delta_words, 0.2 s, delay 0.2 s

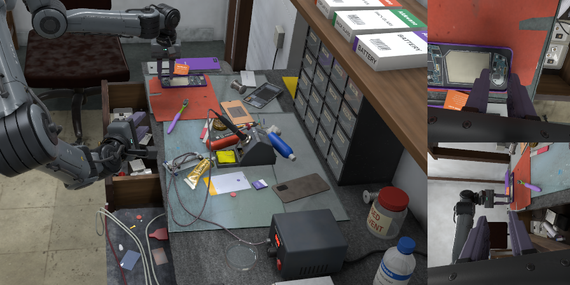R -138 767 1070, 31 12 94, 21 96 -19, 30. L -105 872 1504, -1 100 0, -100 -1 -8, 28. Base. Camera 902, 4 61 79, 100 -7 0

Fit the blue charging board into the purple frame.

R right 0 L up 7 B500500500
